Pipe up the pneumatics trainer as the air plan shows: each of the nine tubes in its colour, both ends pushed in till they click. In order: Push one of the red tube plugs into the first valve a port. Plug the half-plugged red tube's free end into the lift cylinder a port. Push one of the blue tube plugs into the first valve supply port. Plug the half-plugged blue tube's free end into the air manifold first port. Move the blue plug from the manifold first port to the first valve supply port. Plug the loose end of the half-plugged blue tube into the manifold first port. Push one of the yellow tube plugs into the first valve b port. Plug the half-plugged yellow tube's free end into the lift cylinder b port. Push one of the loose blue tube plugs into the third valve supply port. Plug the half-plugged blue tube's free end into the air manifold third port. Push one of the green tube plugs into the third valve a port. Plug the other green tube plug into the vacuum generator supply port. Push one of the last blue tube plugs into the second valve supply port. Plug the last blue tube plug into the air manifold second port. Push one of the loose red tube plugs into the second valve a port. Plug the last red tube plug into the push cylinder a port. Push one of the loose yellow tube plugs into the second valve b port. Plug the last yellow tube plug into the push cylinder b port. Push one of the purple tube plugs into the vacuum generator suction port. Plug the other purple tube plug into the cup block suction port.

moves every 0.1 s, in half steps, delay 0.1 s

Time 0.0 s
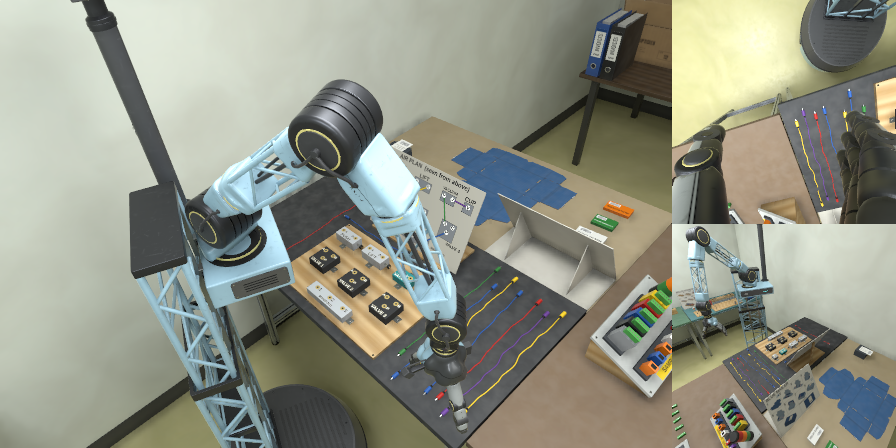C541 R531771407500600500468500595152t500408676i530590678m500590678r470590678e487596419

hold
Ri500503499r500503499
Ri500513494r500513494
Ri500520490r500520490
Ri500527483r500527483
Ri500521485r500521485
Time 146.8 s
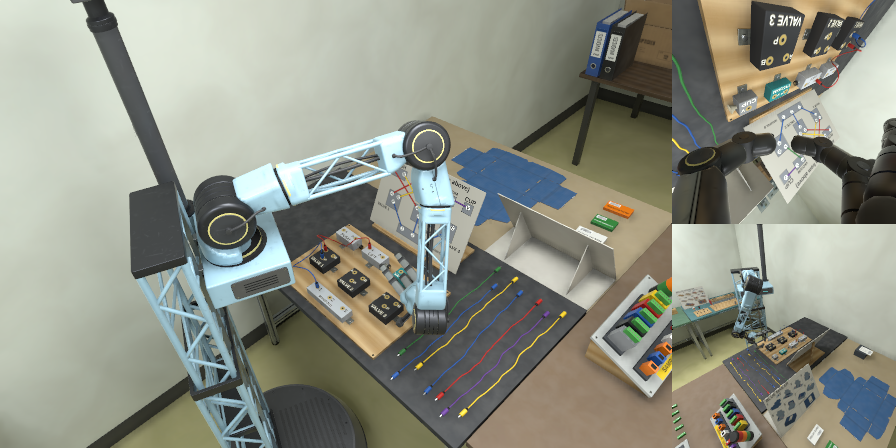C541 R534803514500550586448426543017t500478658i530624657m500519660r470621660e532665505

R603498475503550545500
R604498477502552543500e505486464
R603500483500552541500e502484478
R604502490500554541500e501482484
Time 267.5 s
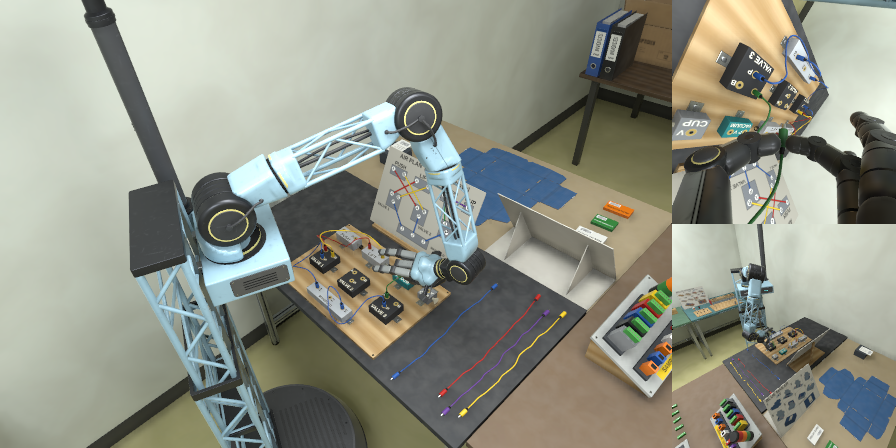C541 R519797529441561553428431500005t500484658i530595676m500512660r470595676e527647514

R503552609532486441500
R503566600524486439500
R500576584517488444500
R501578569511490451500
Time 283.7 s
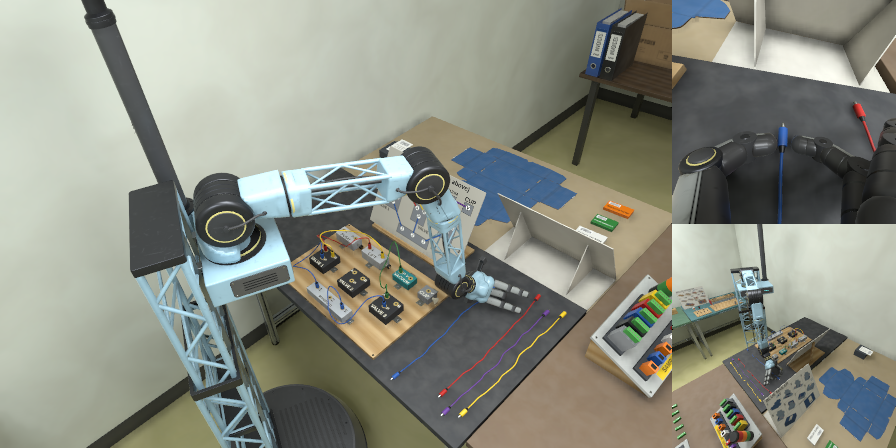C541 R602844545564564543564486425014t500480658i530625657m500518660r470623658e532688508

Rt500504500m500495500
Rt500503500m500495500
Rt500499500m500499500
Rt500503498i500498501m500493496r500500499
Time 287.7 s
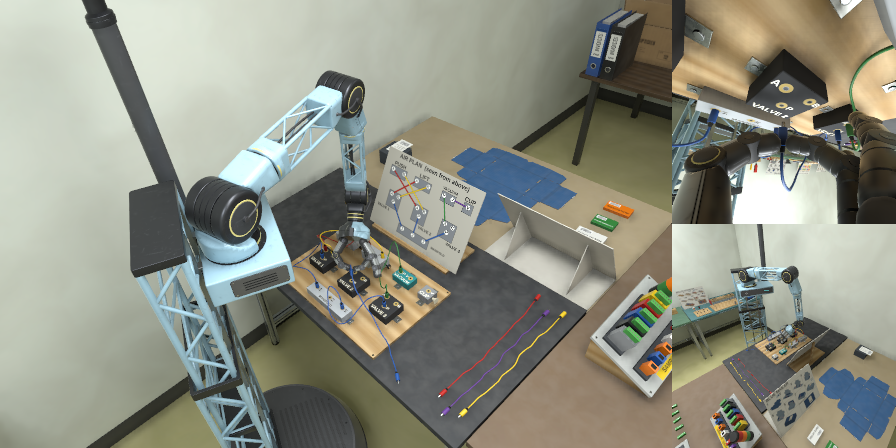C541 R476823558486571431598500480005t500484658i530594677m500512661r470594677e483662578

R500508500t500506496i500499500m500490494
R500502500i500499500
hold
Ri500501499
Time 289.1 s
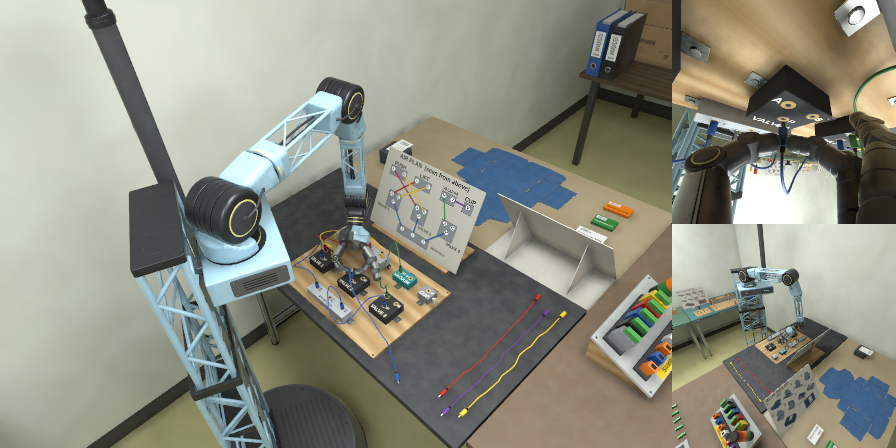C541 R476827559485571431598500480005t500484658i530594676m500512661r470594676e482667579

R500508500
R500506500
Rt500508495i500501500m500488493r500501500
R500504500t500509495m500486492
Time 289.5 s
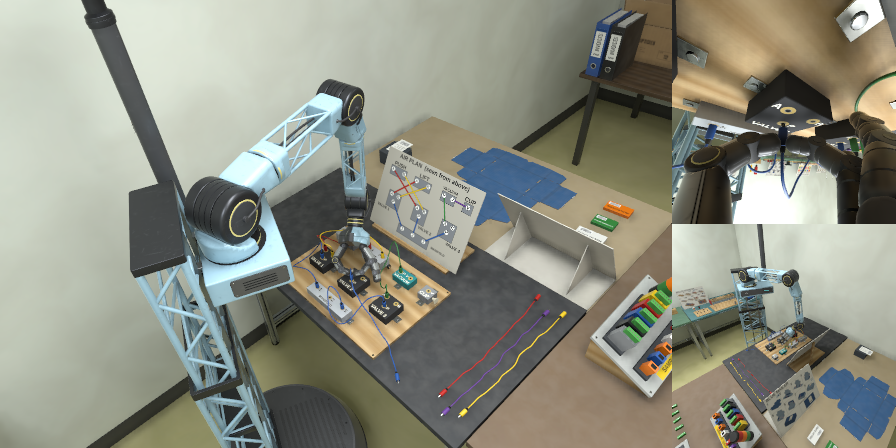C541 R476829559485571431598500480005t500484658i530594676m500512660r470594676e482668579

R500506500t500510494m500484490
R500508498t500512493m500483489
R500508498t500513492m500481487
R500510498m500480487
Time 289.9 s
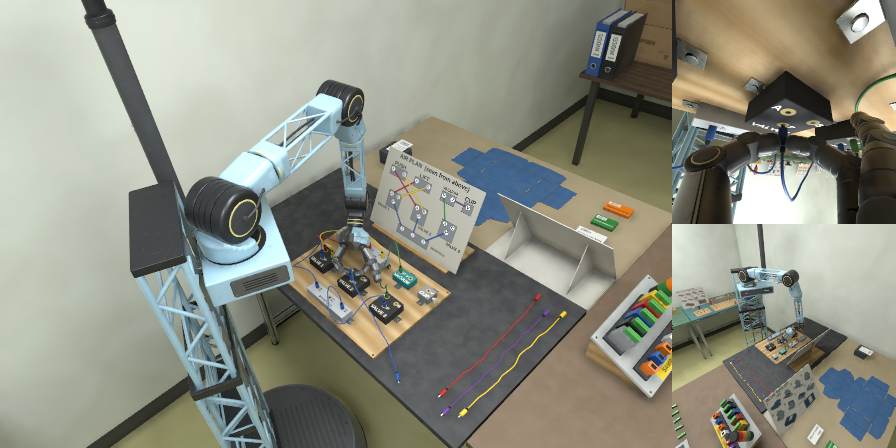C541 R476829559485571431598500480005t500484658i530595676m500512660r470595676e482669579

R500510498
hold
hold
hold
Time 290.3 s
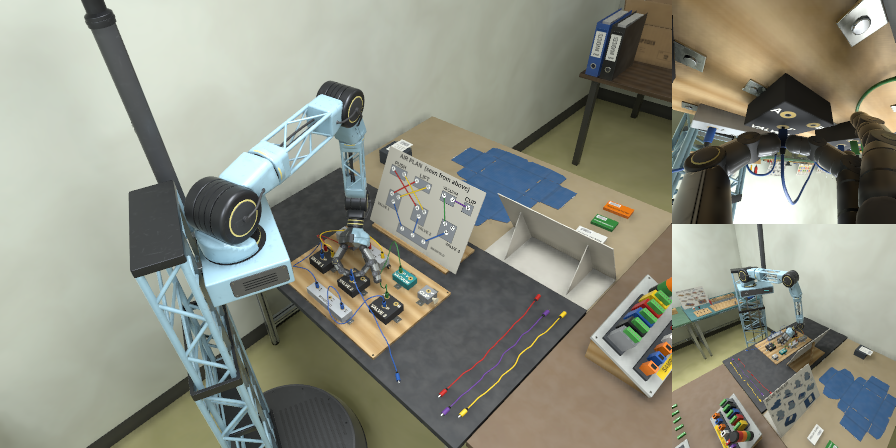C541 R476830559485571431598500480005t500484658i530595676m500512660r470595676e482670579

hold
R500504500
hold
hold
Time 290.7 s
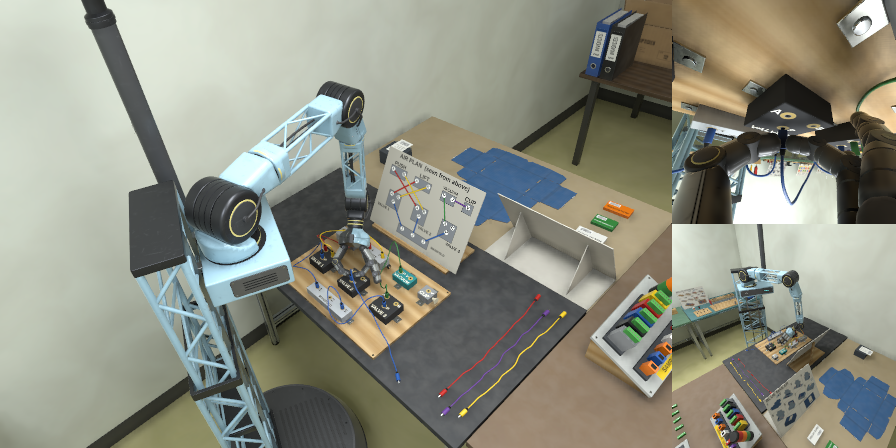C541 R476831559485571431598500480004t500484658i530595676m500512660r470595676e482670579

hold
R500500498t500510494m500484491
R500498498t500504498m500494497
R500496498t500499500m500501500
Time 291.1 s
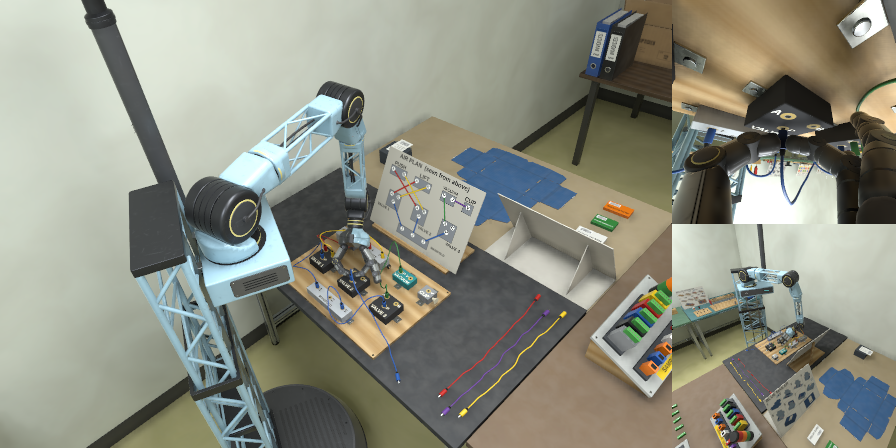C541 R476831559485571431598500480005t500484658i530595676m500512660r470595676e482670579

R500494498
R498496498502498500500t500499500
R499500494504498499500t500498500m500502500
R498502491504500499500t500496500i500511494m500505500r500511494
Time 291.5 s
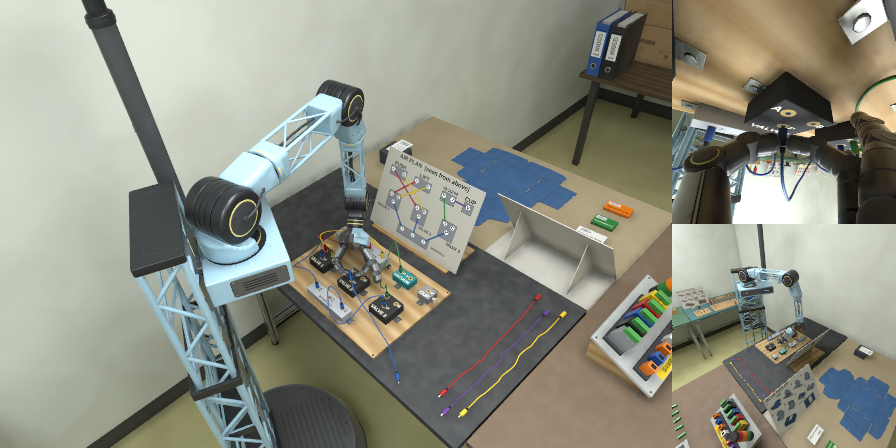C541 R476830559486572432598500481007t500483658i530595676m500513660r470595676e482668579

R498500489504500499500
R500500492506500499500t500498500m500503500
Ri500511493r500511494
R501500496502500498500t500501500i500512492r500515491
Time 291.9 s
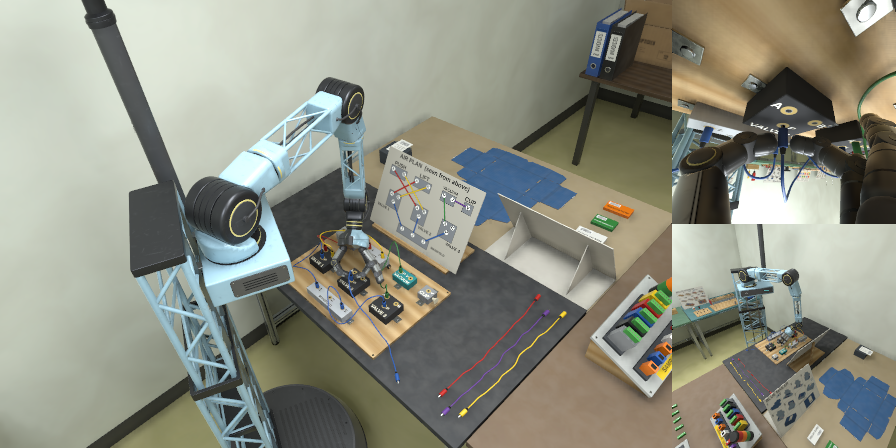C541 R475830557487574434598500481014t500480658i530607669m500517660r470607669e482666579

Ri500512492r500514490
Ri500509493r500509493
Ri500507495
hold
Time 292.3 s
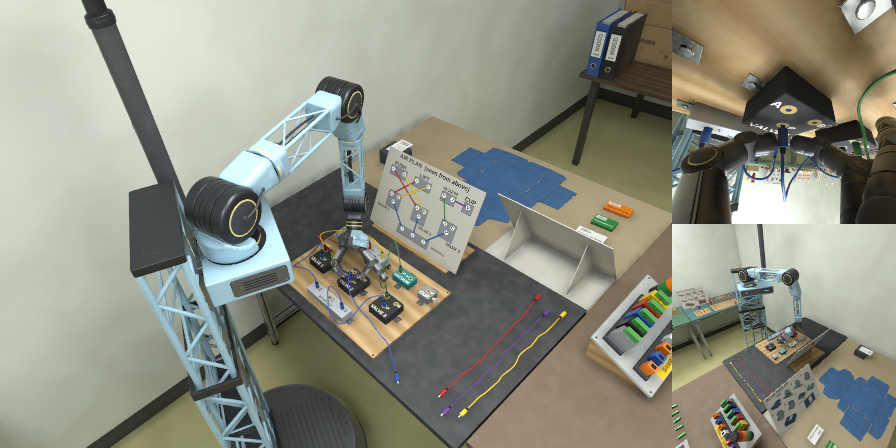C541 R475830557487575435598500481013t500480658i530619661m500517660r470622660e482666579

Rt500502500i500504497m500498500r500502498
Rt500501500m500494500r500502498
hold
Rm500498500
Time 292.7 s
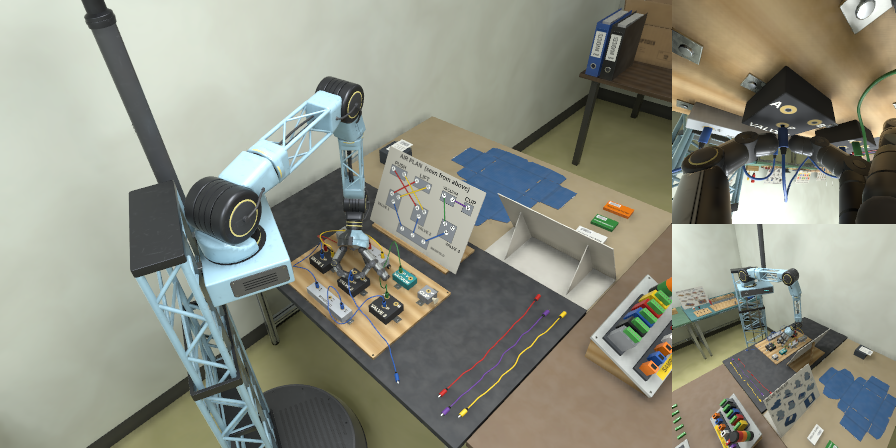C541 R475830557487574435598500481010t500481658i530624657m500514661r470624658e482666579

Rt500505497i500499501m500493495r500498502
Rt500510494i500495504m500486491r500493506
Rt500513492i500492507m500481487
R500500500i500493506m500482489r500492506
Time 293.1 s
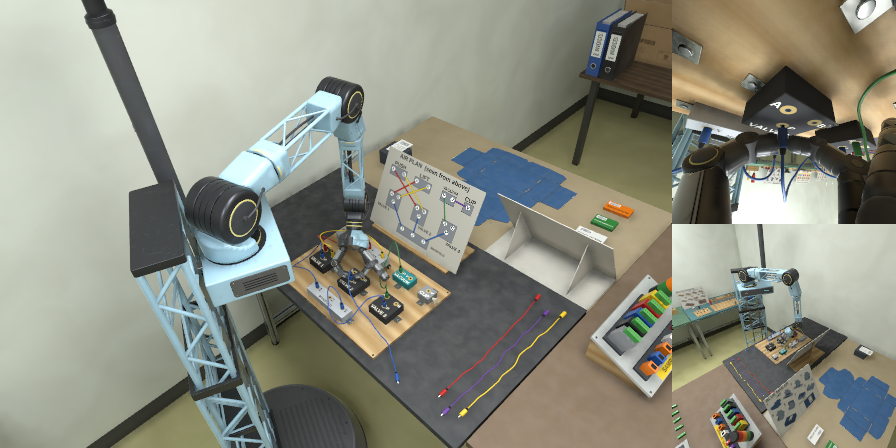C541 R475830557487574435598500481006t500483657i530621660m500513659r470620661e482666579

R500502500t500513493i500492506m500481489r500492506
Ri500491506r500492506
R500504500i500493505r500492505
R500508500i500492505r500492505
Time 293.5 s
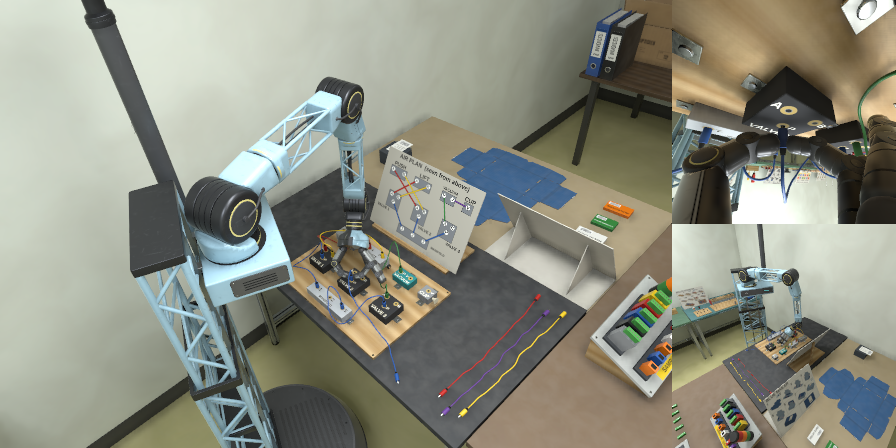C541 R475831557487574434598500481006t500483657i530611668m500512659r470611668e482666579

R500510500i500492505r500492505
R500512500i500494503r500492504
R500514498t500512494i500495502r500494503
R500516498i500496502r500496502
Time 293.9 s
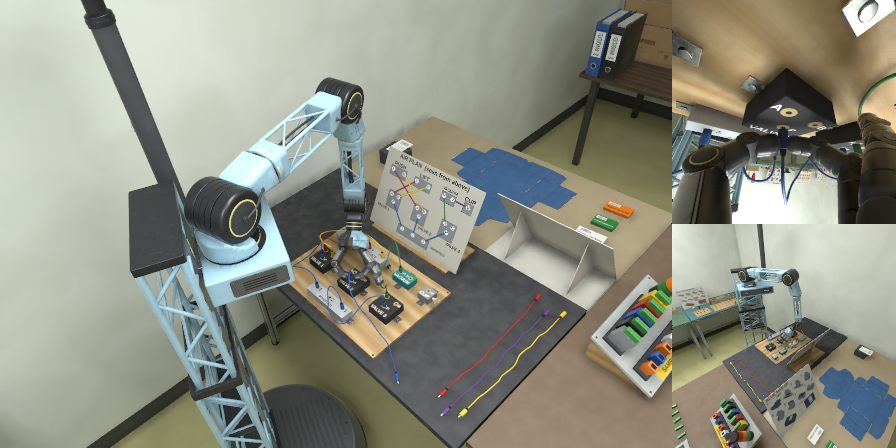C541 R475831557487575435598500481006t500483657i530603673m500513659r470601674e482667579

R500514498i500495503r500496502
Ri500495502
hold
hold
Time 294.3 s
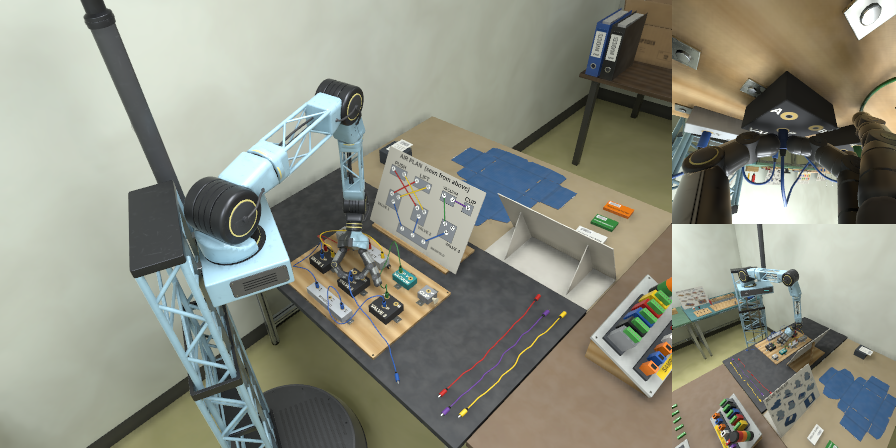C541 R475832557487575435598500481006t500483657i530596676m500513659r470596676e482668579

Rt500506497i500501500m500490495
R500508498t500500501i500502500m500499500r500501500
R500506498t500499500m500500501
R500504498
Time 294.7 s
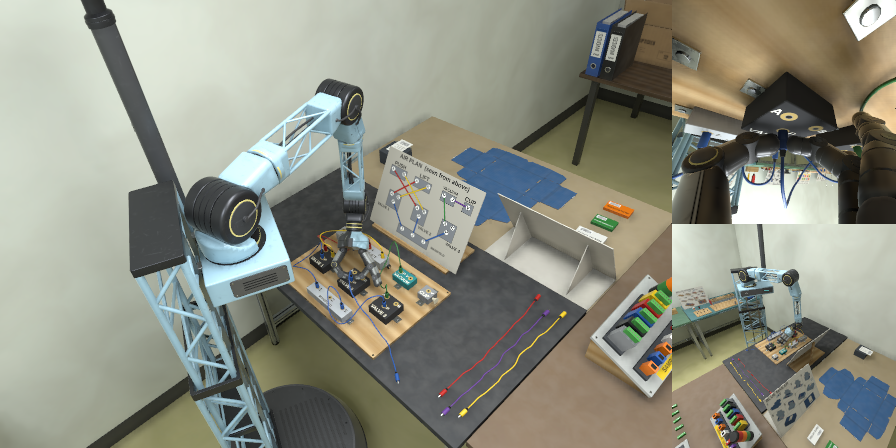C541 R475832557487575435598500481007t500482657i530598676m500513659r470597676e482668579

Rt500499500m500501500
R501498496t500499500
R500490498t500497500m500503500
R500480500502500500500t500497500m500503500
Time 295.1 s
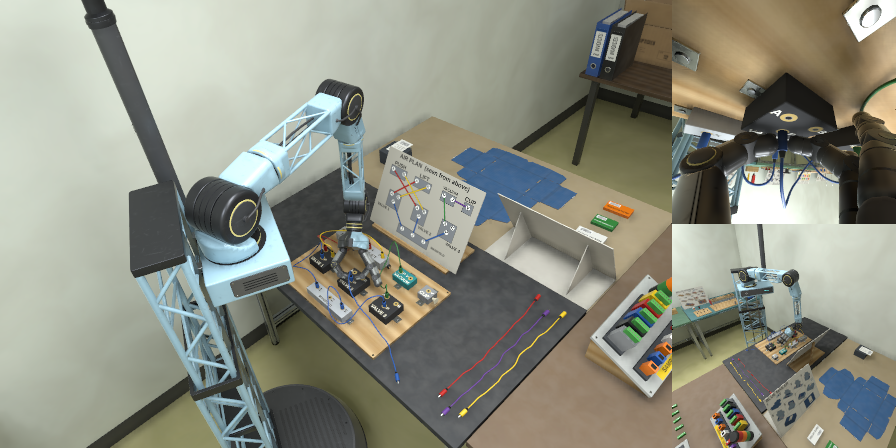C541 R475832557487575435598500481010t500481657i530598676m500515659r470597676e482668579

R502460502508500500500t500497500
R503442505514500501500t500499500i500507496m500502500r500507496e519422475
R503430507526502501500t500501500i500514491m500502500r500514492e535396454
R503426507539504499500t500501501i500516490r500516490e536378440
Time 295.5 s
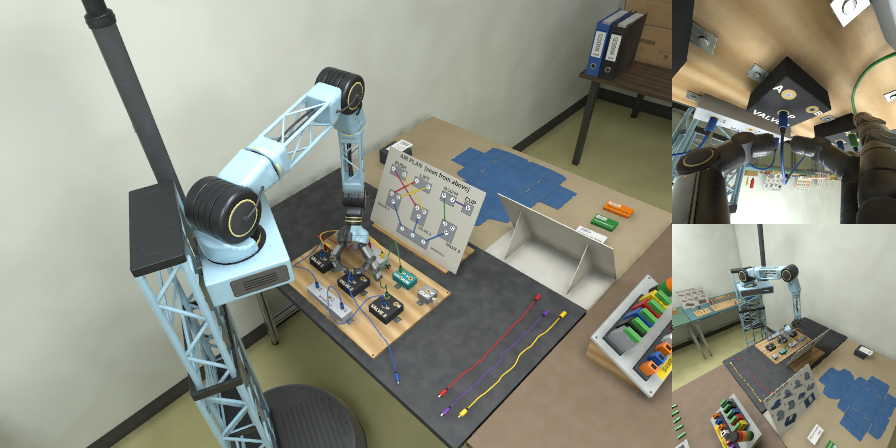C541 R476823558487579440598501481016t500478657i530601674m500517660r470601674e483658577

R503432505547504499500i500516489r500514490
R501446506555504500500i500514490r500512491
R501458504559506501500i500510492r500511491
R505464497559506501500
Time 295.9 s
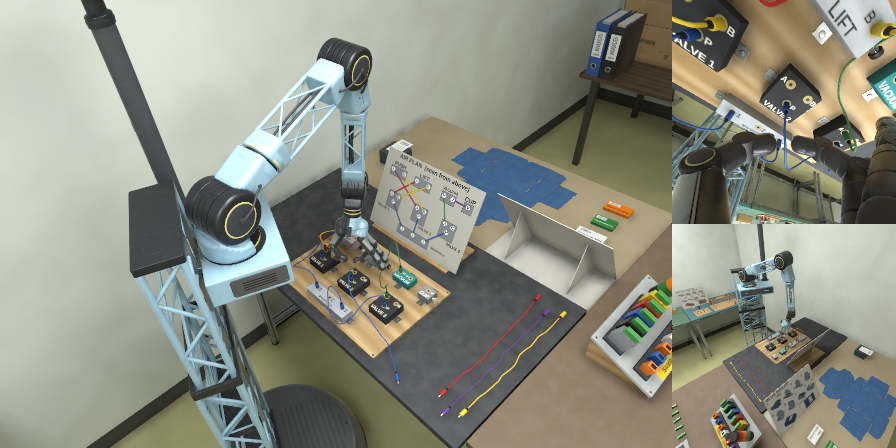C541 R476811560487595471598508480016t500479658i530621661m500519660r470619662e489634565

R504468491553500502500
R501472482532476502500i500501499
R501478474509450504500r500501499
R501480465497436504500
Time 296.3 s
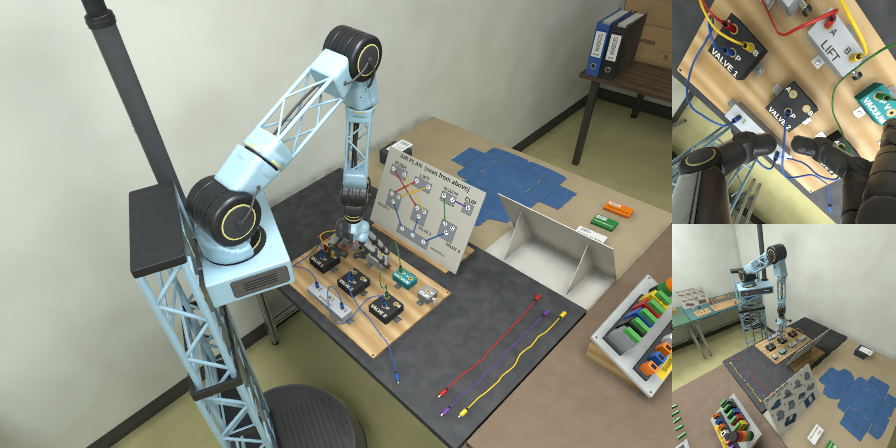C541 R477804557486599498599514500016t500479658i530624657m500519660r470624657e495621551

R504478456493432505500
R507472442493432505500e515478466
R509468432491432504500e518476459
R510472427491434506500e521480457
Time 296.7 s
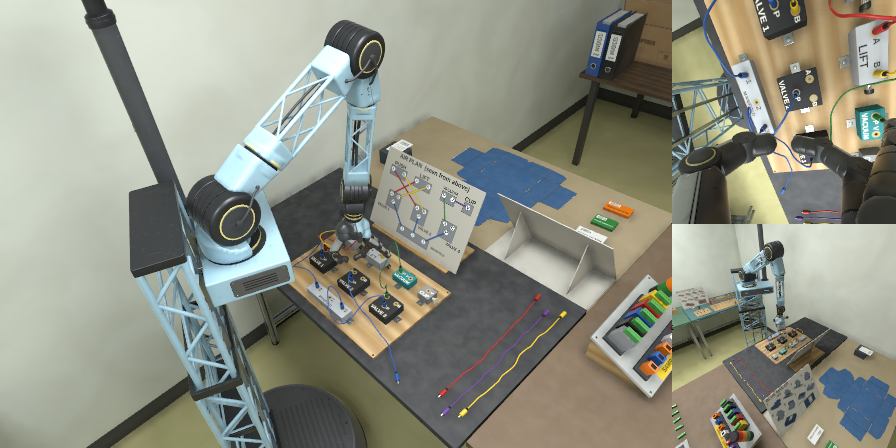C541 R478798546487598486587517546016t500479658i530624657m500519660r470625657e497616545

R512478427490434508500e523488458
R513486425490434510500e526496458
R513490425491434513500e528500463
R513494425491434517500
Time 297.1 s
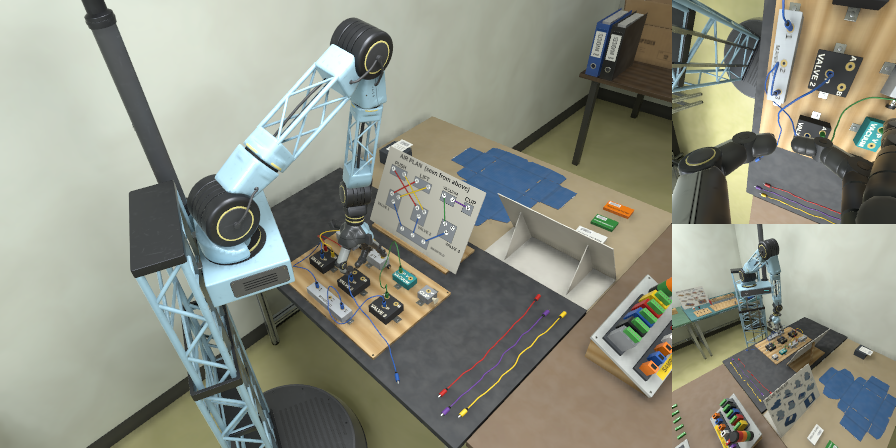C541 R480795532490597476559525577016t500479658i530624657m500519660r470625657e500614539

R516496426491436517500
R519498424490436518500
R519500424490436520500
R520500427489438524500
